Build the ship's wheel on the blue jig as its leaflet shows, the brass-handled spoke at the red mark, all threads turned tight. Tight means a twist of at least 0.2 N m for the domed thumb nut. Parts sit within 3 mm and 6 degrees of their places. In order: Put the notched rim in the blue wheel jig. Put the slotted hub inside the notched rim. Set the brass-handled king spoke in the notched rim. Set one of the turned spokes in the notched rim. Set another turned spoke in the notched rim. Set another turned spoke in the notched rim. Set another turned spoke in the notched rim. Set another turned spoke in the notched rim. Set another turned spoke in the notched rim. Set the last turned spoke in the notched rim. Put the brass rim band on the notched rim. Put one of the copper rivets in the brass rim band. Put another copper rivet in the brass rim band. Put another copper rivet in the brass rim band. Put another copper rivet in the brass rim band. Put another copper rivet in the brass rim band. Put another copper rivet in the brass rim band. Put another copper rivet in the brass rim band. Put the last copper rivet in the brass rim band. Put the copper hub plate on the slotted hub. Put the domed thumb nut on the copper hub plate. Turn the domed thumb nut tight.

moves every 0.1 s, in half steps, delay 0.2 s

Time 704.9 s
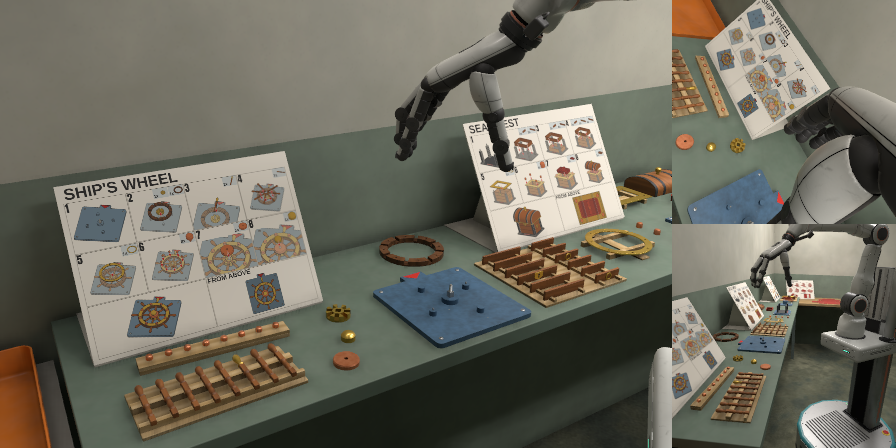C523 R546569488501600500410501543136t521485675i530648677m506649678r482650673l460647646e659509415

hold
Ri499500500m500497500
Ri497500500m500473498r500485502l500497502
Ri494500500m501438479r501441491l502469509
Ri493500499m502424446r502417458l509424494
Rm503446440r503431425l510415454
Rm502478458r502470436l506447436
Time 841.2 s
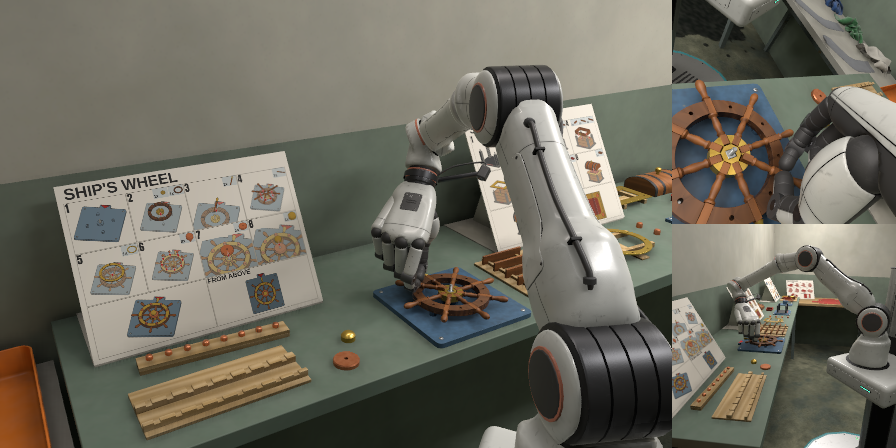C523 R537642514500600499459500409000t524554654i526578657m510564589r485561579l469559572e558541451

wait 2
Rt501503499i501497499
Rt500501500i500499500
Rt500499500i500501500
Rt500498500i500502500
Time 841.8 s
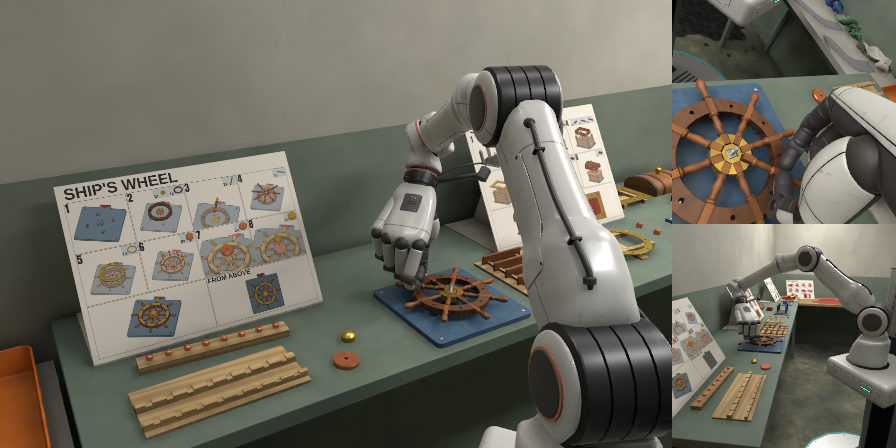C523 R537642514500600499459500409000t524554654i526578657m510564589r485561579l469559572e558541451

Rt500497500i500503500
Rt500497500i499504500m500499503r500499502l500499502
hold
Rr500499502
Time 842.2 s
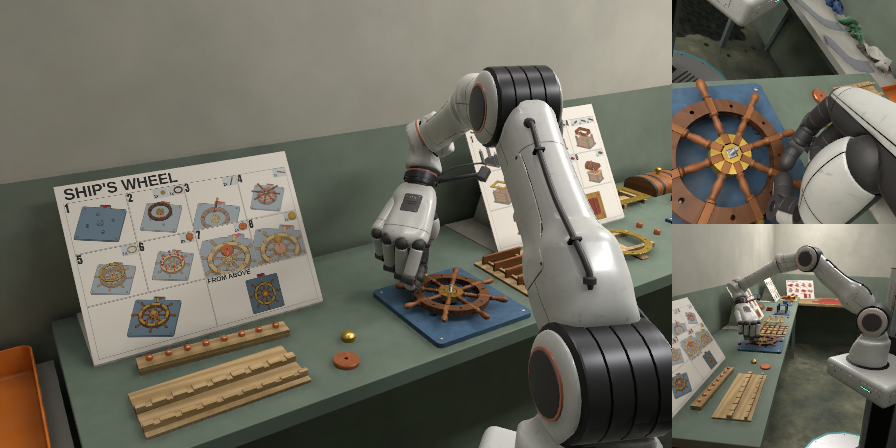C523 R537642514500600499459500409000t524553654i526580657m509564589r485561579l469559572e558541451

Rm500500501
hold
hold
Ri500501500
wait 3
R501472497
R500448496
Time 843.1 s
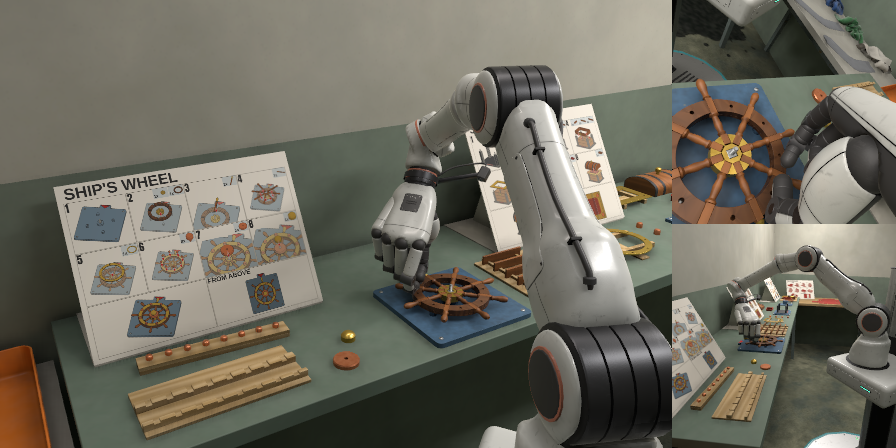C523 R537642514500600499459500409001t524551654i526583656m509563592r486560582l468559574e558541451

R500444496m500499506r500498505l501498505
R499458498m499500509r500498506l501499505
R500478500m499500509l501500505
R501492497m500500507r500500503l500500504
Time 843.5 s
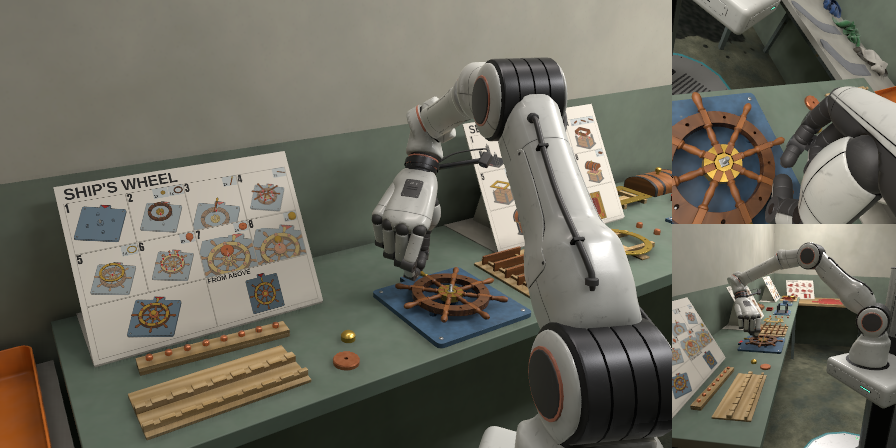C523 R537635514500600500459500409001t524551654i525584656m509563592r486560582l468558574e558538448

Rm500500503r500500503
Rm500500503r500500503l500500502
Rt503493509i502494501r500499504l501499503
R499498498i502495502
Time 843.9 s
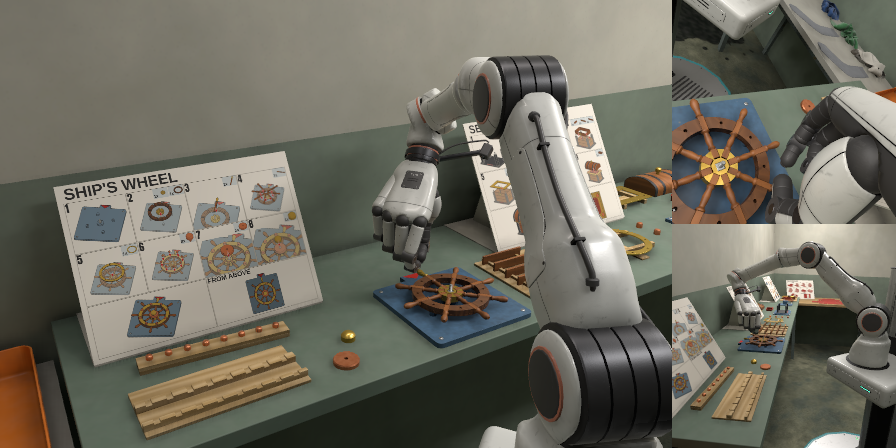C523 R537631514500600500459500409001t524551654i526584657m509562603r486558589l469557581e558538448

Rt503494508i502499503l501499502
Rt503496505i501503504
Rt503497504i502504504
Rt503498503i502503503
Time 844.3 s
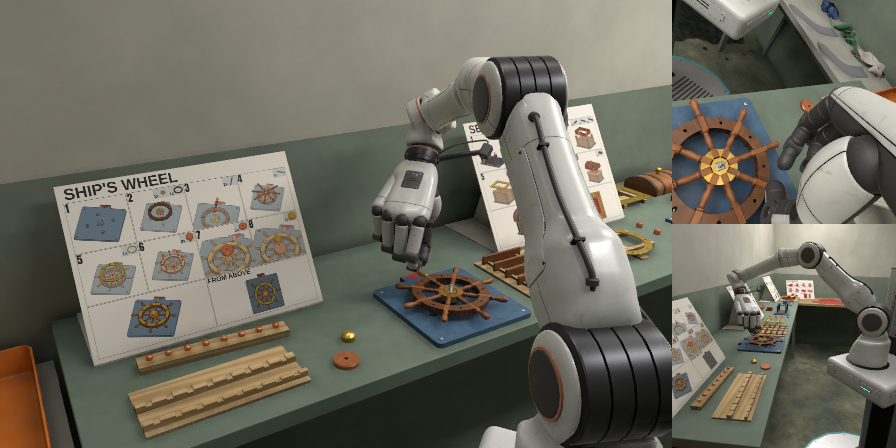C523 R537631514500600499459500409006t527544663i528580659m509562605r486557593l469556584e558538448

Rt503498502i501503503
Rt502498502i500503503
Rt502498502i500503503
Rt501498502i500503503
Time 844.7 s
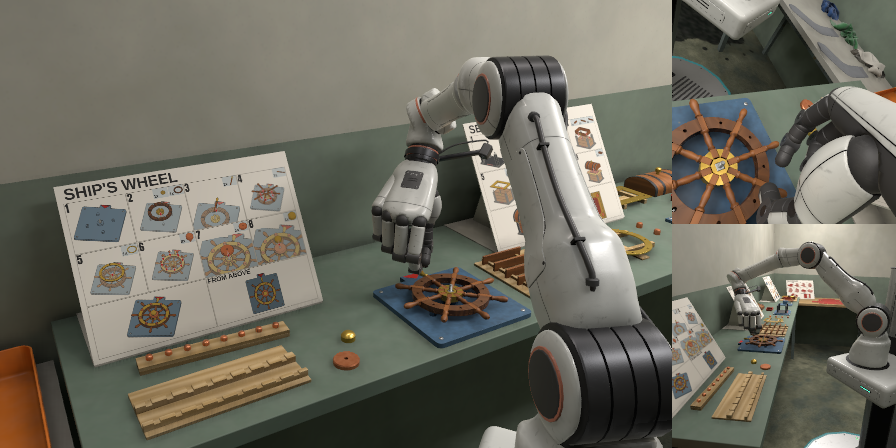C523 R537631514500600499459500409013t531540668i530585664m509562605r486557593l469556584e558538448

Rt500498502i500503503
Ri500503503
Rt499498502i500503503
R505496498500496500500t499497502i500504502
R531484501500482500500t499496503i500504502
R561474508500466500500t499494503i500504502
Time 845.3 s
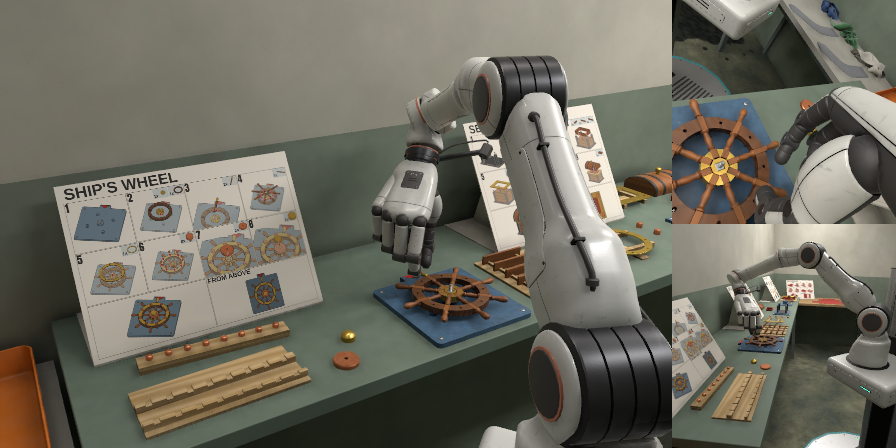C523 R537631514500600499459500409019t532537671i530591670m509562605r486557593l469556584e558538448

R587474513500450500500t499494504i500503502
R605482518499438498500i500503502
R617488521499430498500t500498501i500503502
R624490527500424496500i500503502
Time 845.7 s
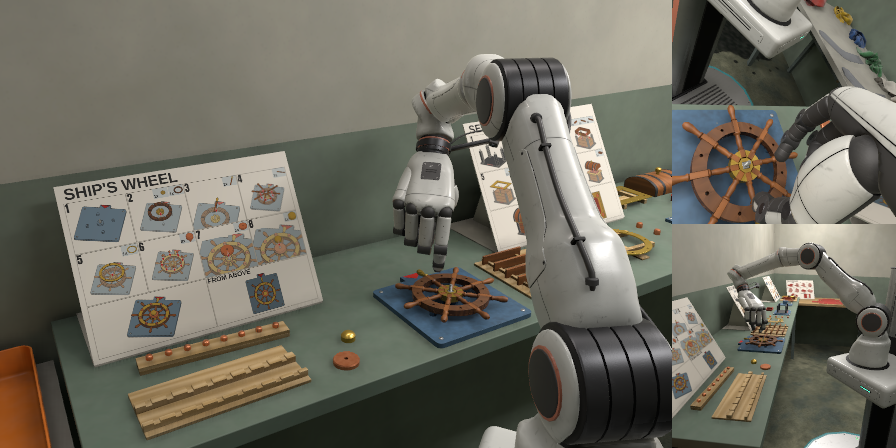C523 R546627515499600500477500403026t531531675i530595672m509562605r486557593l469556584e560539449

R627492532500422496500i500503502
R627494537500422496500i500503502
R629496542499420494500i500503502
R624496547502420495500i500504501
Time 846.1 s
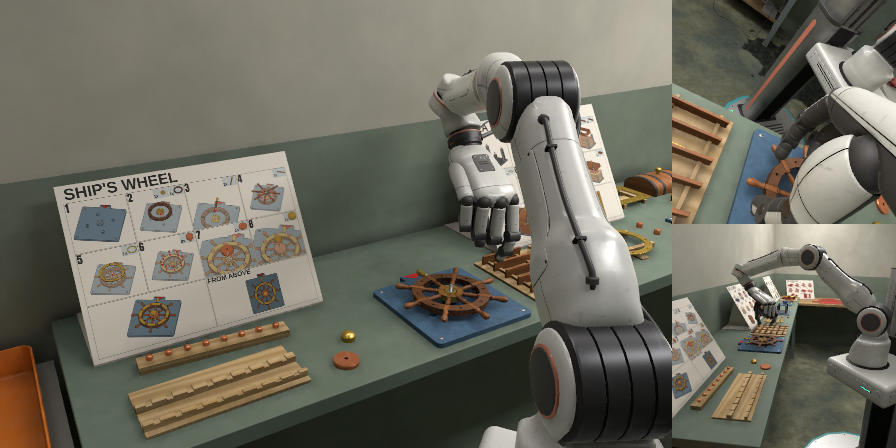C523 R575625523498600500537501407032t530528677i530600675m509562605r486557593l469556584e563540450

R624498549502420495500i500503501
R622498555503420497500
R620502560505420496500i500501501
R616504562505422496500
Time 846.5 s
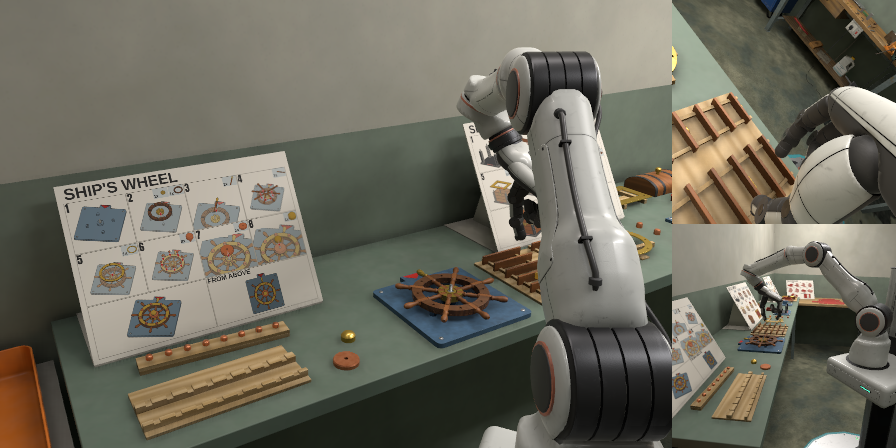C523 R599625532498600499579501439034t530528677i530604677m509562605r486557593l469556584e569536447

R614506567505420496500
R611508570505420498500
R605510571507424497500
R598512570508430499500
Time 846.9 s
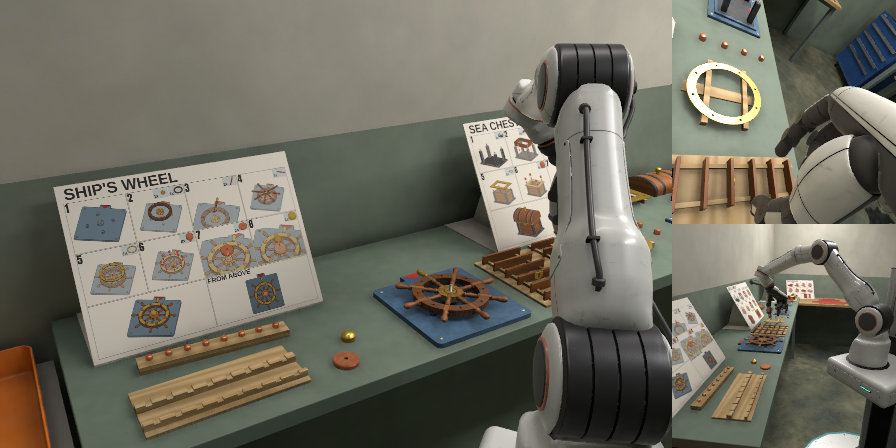C523 R628626547499600498600501503035t530528677i530606678m509562605r486557593l469556584e578534444

R587514566508436499500
R578520561507444497500
R567522555507450497500
R556526545507460497500
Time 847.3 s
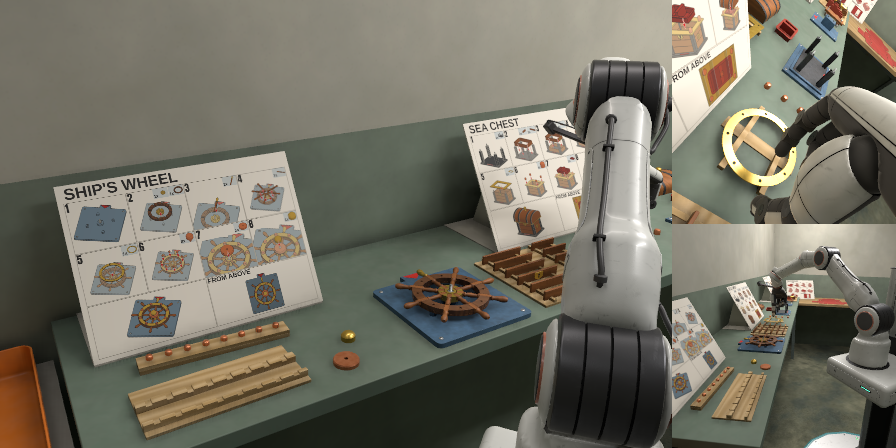C523 R647630561499600498587502550035t530528677i530606678m509562605r486557593l469556584e590541447

R538532531506474499500
R522526519506484499500
hold
hold
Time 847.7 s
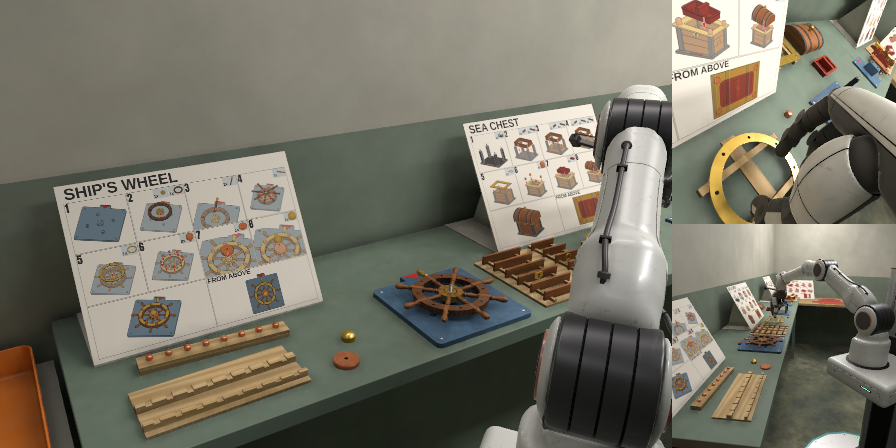C523 R661637573500600499563501577035t530528677i530606678m509562605r486557593l469556584e600554452

hold
hold
hold
R497498499
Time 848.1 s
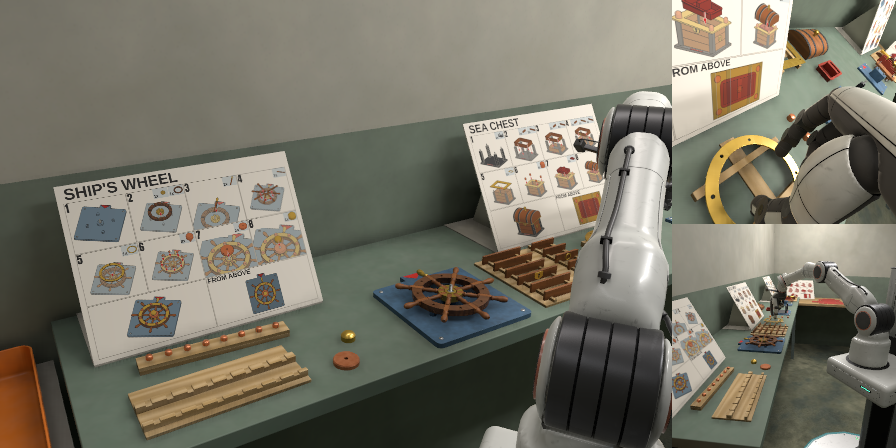C523 R662638574500600501561499579035t530528677i530606678m509562605r486557593l469556584e601555452

R496498500
hold
hold
hold
R499502498
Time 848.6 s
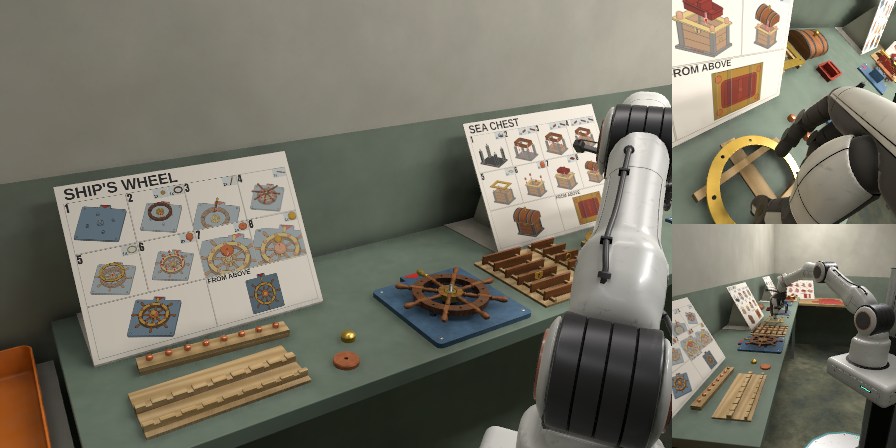C523 R662638574500600501561499579035t530528677i530606678m509562605r486557593l469556584e601555452

R498506496
R498510495
R498508495
R498506496
R498506496
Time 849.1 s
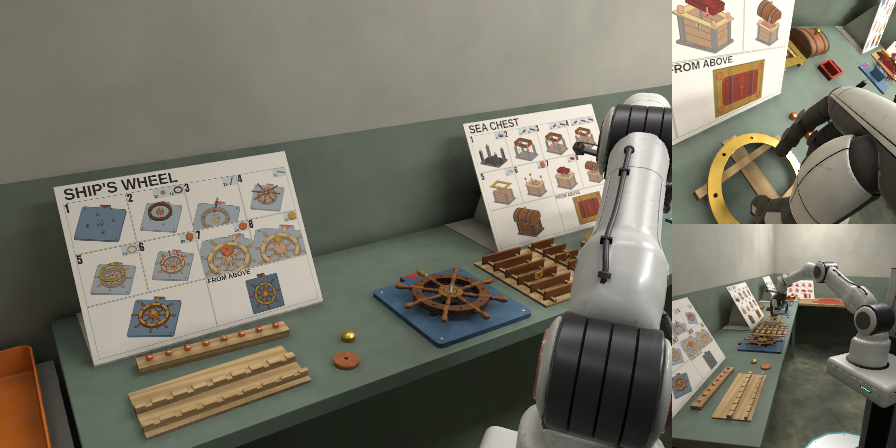C523 R662640574500600501561499579035t530528677i530606678m509562605r486557593l469556584e601555452

R497508499
R497508499
R497508499
R499508498
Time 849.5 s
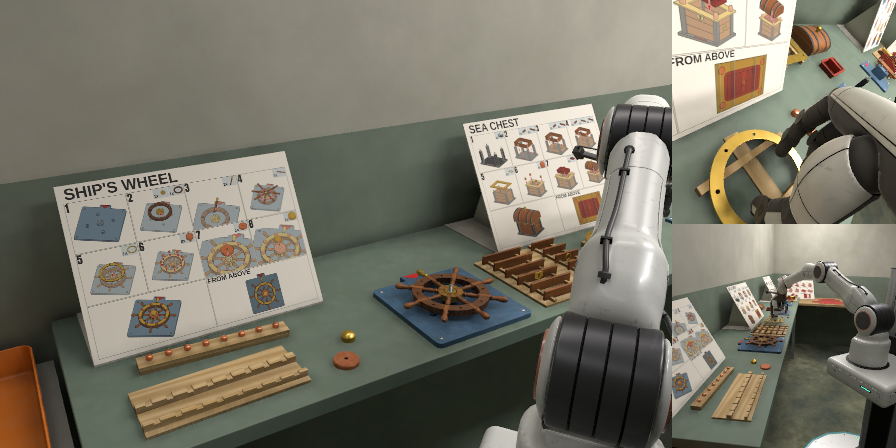C523 R662642573500600501561499579035t530528677i530606678m509562605r486557593l469556584e601555452

R499506498
R499506498
R497504499
R497504499
